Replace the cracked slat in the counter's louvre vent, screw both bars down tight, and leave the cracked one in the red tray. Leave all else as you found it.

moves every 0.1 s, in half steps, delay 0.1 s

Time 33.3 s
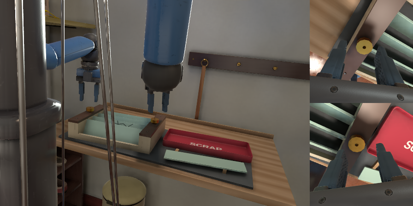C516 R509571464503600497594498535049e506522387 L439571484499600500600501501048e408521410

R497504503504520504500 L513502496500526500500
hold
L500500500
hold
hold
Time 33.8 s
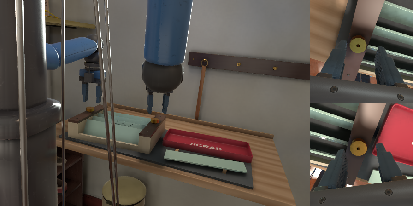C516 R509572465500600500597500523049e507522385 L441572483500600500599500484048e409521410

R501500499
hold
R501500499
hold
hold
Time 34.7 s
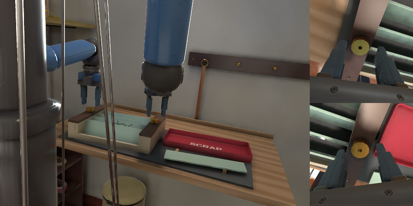C516 R508576464501600500597499525049e506522384 L440576482500600500599500485048e408521409

R499530499 L499530499
R500526500 L500526500
R500514500 L500514500
L500504500
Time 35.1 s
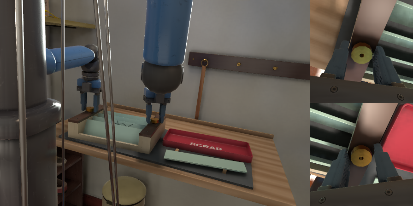C516 R508582464501600500597499525042e506522384 L440582482500600500599500485042e408521409

hold
R500500500501500501460 L500500497500500500460
R500500500500500500460 L501498499500500500460
R500500500500500500460 L500498500500500500460
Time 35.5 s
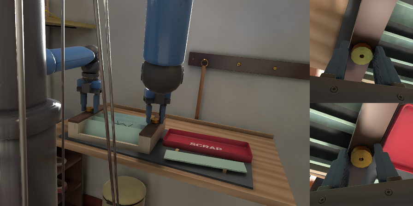C516 R508582464500600500597500525042e506522383 L440582482500600500599500485034e408521408

L500500500500500500467
R500498500500500500461
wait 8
R499496501
hold
hold
R499496501500454500500 L500500500500454500500
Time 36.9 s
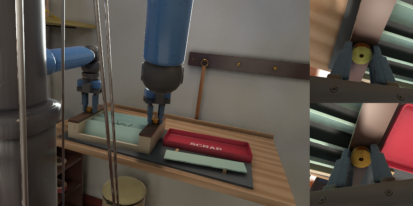C516 R508582464500600500597500525031e506522384 L440582482500600500599500485031e408521408

R499496501500408500500 L500500500499408499500
R499496501500392500500 L499500501499394499500
R499496501500392500500 L499500501499394499500
R499496501500392500500 L499500501500392500500
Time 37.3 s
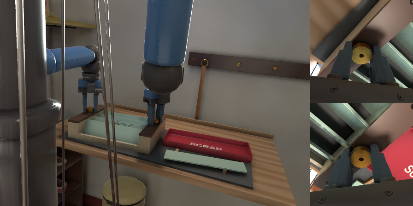C516 R508582464500600500562500578031e506522384 L440582482500600500588500547031e408521409

R499496501500392500500 L499500501500392500500
R499496501500392500500 L499500501500390500500
R499496501500392500500 L499500501500390500500
R499496501500392500500 L497500500500392500500
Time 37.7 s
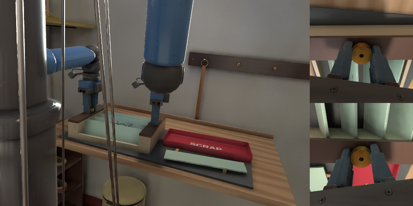C516 R508582464500600500485500599031e507522384 L440582482500600500524500597031e408521409

R499496501500392500500 L497500500500394500500
R499496501500392500500 L497500500500392500500
R499496501501392499500 L499500499500392500500
R499496501501392499500 L499500499500392500500
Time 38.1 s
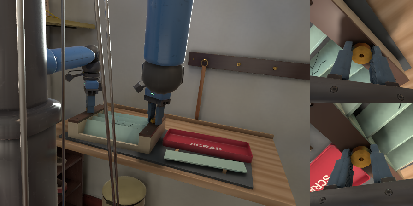C516 R508582464500600500418500557031e506522384 L440582482500600500446500584031e408521409

R499496501500392500500 L499500499500390500500
R499496501501392499500 L499500499500392500500
R499496501501392499500 L499500499500392500500
R499496501501392499500 L499500499501392499500
